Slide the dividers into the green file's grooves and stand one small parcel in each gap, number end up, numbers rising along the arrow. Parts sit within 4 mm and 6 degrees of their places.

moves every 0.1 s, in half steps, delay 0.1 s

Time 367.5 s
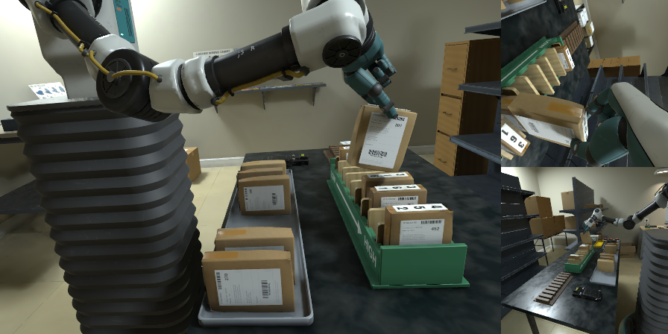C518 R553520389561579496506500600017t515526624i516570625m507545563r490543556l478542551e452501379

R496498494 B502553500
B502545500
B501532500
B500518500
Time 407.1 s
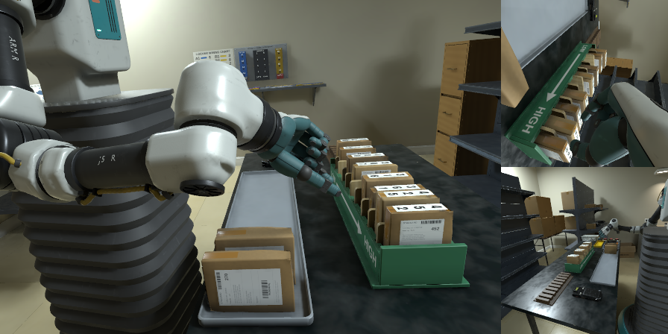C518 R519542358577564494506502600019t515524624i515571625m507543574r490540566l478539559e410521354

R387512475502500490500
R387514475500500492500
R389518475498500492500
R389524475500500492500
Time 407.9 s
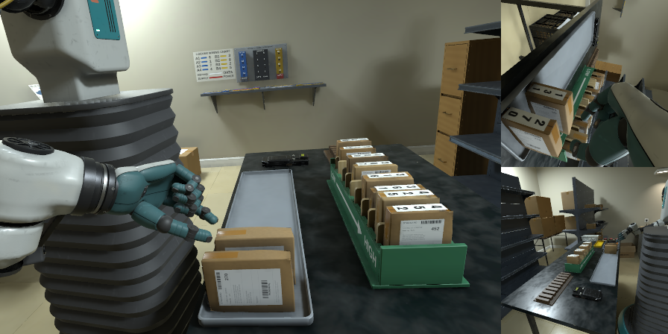C518 R474551348584555496505499600019t515523624i515571625m507543574r490540566l478539559e362499338

R474556495
R492542500
R500522502
hold
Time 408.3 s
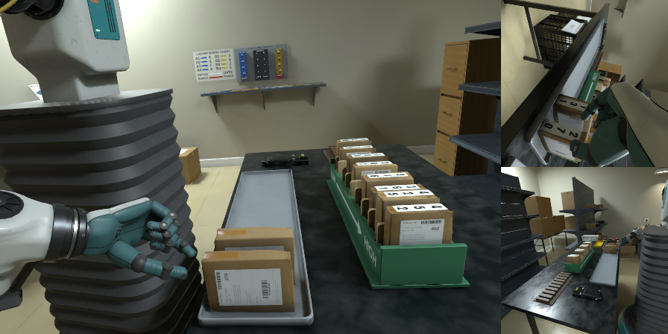C518 R467562346585553495506500600019t515523624i515571625m507543574r490540566l478539559e359504344

hold
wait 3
R504498500
R506498500
hold
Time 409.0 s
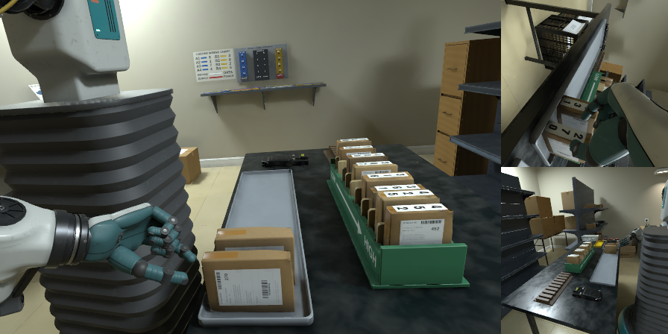C518 R467564346585553495506500600019t515523624i515571625m507543574r490540566l478539559e359505345

hold
hold
R510508500
R518516501
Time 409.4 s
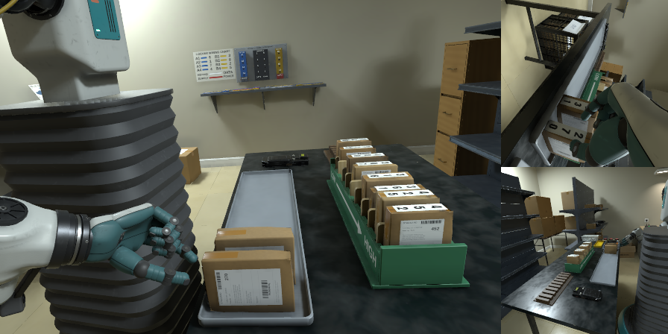C518 R468564346585553495506500600019t515523624i515571625m507543574r490540566l478539559e360505345

R530522501
R534520501502502500500
R532516499
R524512499500500500500t500505500i500496500
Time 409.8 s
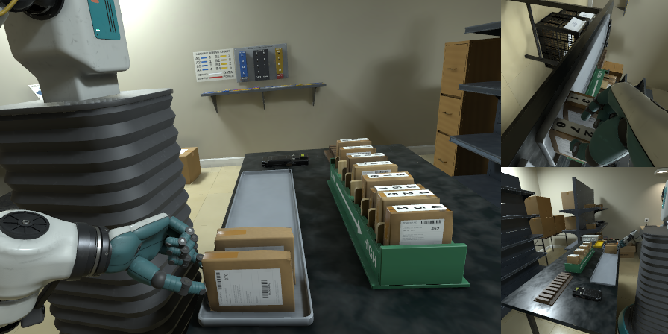C518 R473568346585553494507499600019t515523624i515571625m507543574r490540566l478539559e365512349

R514506500
R508502500t500505500i500496500
Rt500504500i500496500
Rt500504500i500496500
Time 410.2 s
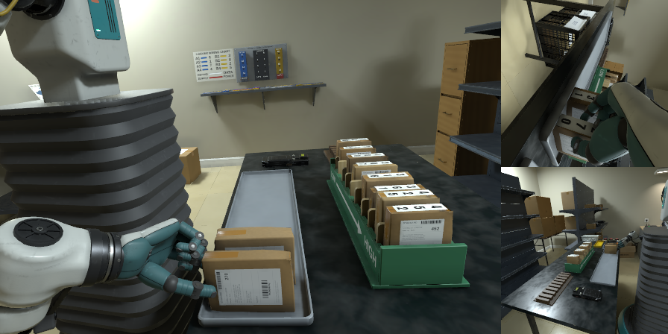C518 R476570345585553495507500600012t515528624i515567625m507543574r490540566l478539559e369515351

Rt500499500i500499500
Rt501504499i501496499m500500499r500500499
Rt501506498i501494498m500500497r500500497l501500497
R504492502t501507498
R510480500t500507498i500494498m500500497r500500497
R518466501500500502500i500494499m500500497r500500497l501501497
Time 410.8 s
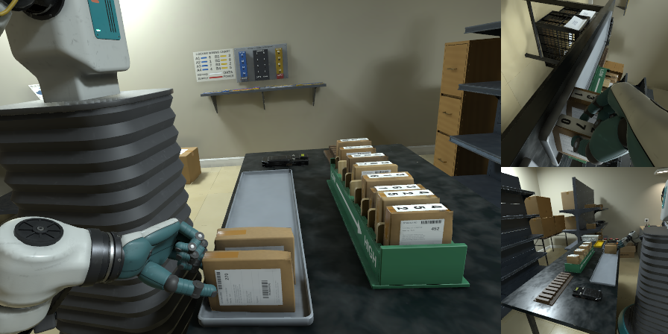C518 R476570345585553494507499600010t515529624i516565625m507543572r490540564l479539557e369515351

R526452499500500506500m500500497
R536436499500500510500m500500497r500500497
R544420497502500514500m500500497r500501497l500501498
R550408497502500514500
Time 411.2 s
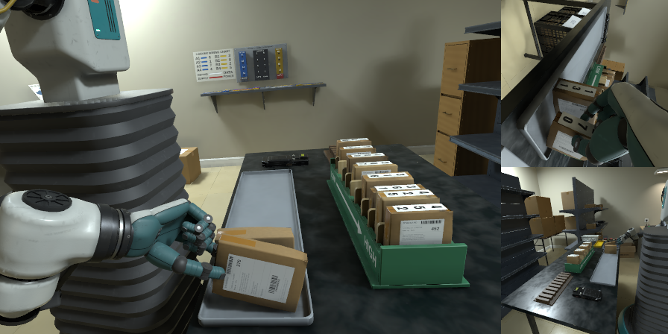C518 R481561345583556494507500600010t515530624i515566625m507543568r491540561l479540554e371512346

R554400498502500512500t500506499i501493498m500500497
R554396498502500512500
R552396497502500510500m500501498r499501499l500501499
R550400501500500508500
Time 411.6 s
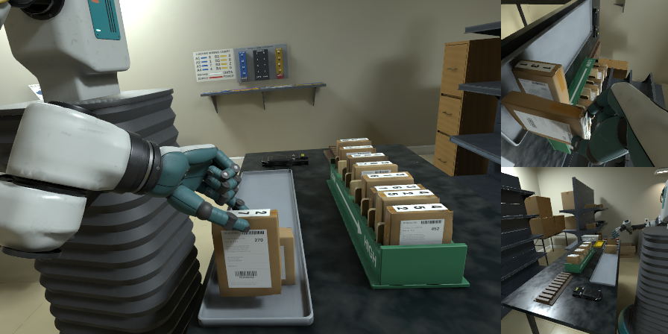C518 R491543344577563495507499600010t515529624i515565625m507544565r491541558l479541553e380507338

R548412505500500508500
R548424513502500508500
R549434521502500508500
R553442534500500508500
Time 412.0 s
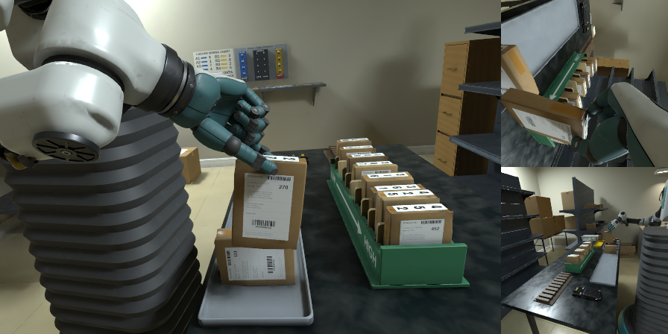C518 R501525345573568495507500600011t515529624i515565625m507544564r490542558l479541552e393505335

R557450544500500510500
R560460554502500510500
R564466562502500512500
R568474572502500512500
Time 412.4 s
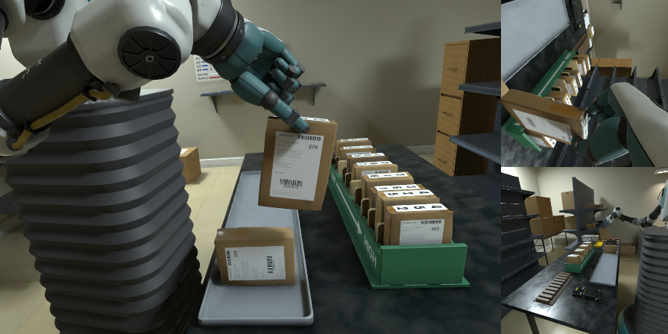C518 R512516353568573495507500600011t515529624i515565625m507544564r490542558l479541552e412509341

R570480580500500512500
R570486586500500514500
R570490588500500514500
R567496590502500512500
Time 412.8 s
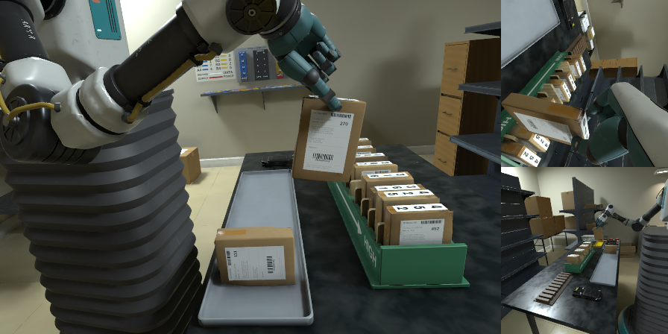C518 R526512368561579496507500600011t515529624i515565625m507544564r490542558l479541552e433511355

R569498592502500512500
R567498590502500510500
R564498586500500508500
R556502576500500506500
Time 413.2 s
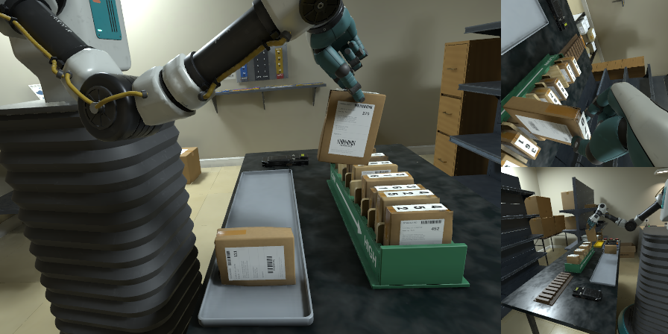C518 R540513386554584496507500600011t515529624i515565625m507544564r490542558l479541552e450508371

R546500565500500506500
R535504549
R521510531
R512518516
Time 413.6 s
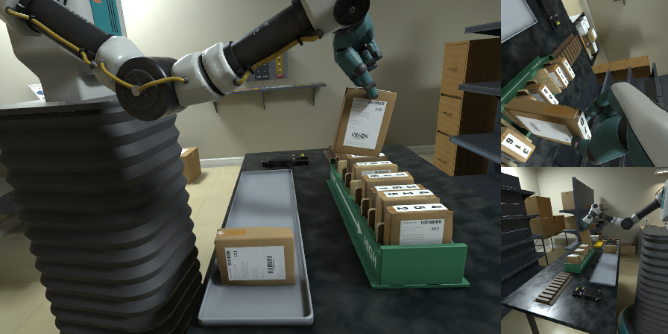C518 R550514400550587496507500600011t515529624i515565625m507544564r490542558l479541552e458503381

R508520506
R506516504
hold
hold
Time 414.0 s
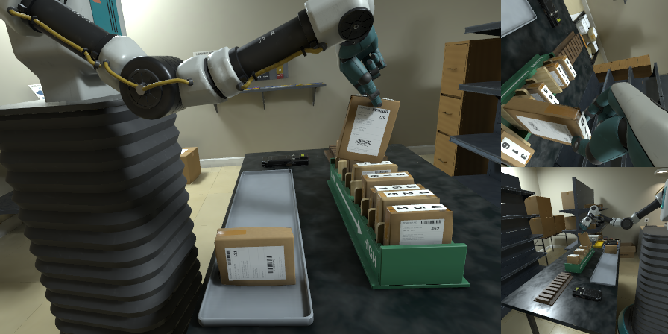C518 R553518401550586496507500600011t515529624i515565625m507544564r490542558l479541552e458503383

hold
hold
hold
R496496502
